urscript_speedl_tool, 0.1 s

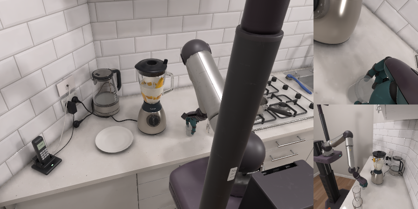R 191 845 952, 0 100 -1, -30 1 95, 28, tips 15 16 124, 16 75 126, 6 43 74, -10 40 66, -21 39 59. Camera 1805, 1 59 81, 100 -1 0

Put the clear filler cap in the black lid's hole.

speedl(in_tool([0.003, 0.000, -0.222, 0.00, 0.00, 0.00]), a=5)
rq_move(222)
set_thumb([-0.001, 0.010, -0.002])
set_index([0.001, -0.012, -0.001])
set_middle([0.000, 0.000, 0.000])
set_ring([0.000, 0.000, 0.000])
set_little([0.000, 0.000, 0.000])
